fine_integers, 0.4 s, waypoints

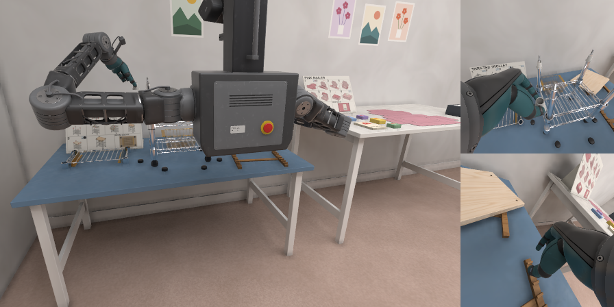R 453 -367 94, 1 0 -100, 63 -78 1, 25, tips 15 19 124, 15 75 126, 6 44 74, -10 40 66. L 395 361 419, 3 -53 -85, -100 -4 -1, 8, tips 15 -31 124, 15 -63 125, 7 -45 63, -10 -43 55. Base. Camera -858 323 529, 89 -30 -34, -31 -95 2
45332,-36678,9396,29562,10457,214,2536,1501,1888,12422,1528,7481,12570,629,4368,7399,-996,3995,6551,39529,36052,41926,19524,-18753,5639,753,1507,-3149,12445,1519,-6279,12540,696,-4525,6321,-1020,-4251,5548,0,0,0

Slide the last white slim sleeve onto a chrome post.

45360,-36678,9404,29567,10461,220,2512,1492,1909,12421,1522,7461,12570,627,4404,7332,-954,4013,6482,41335,34205,47371,20676,-17648,6007,0,1600,-4215,12154,1734,-5212,12224,693,-4527,6312,-1018,-4216,5609,-2,0,1
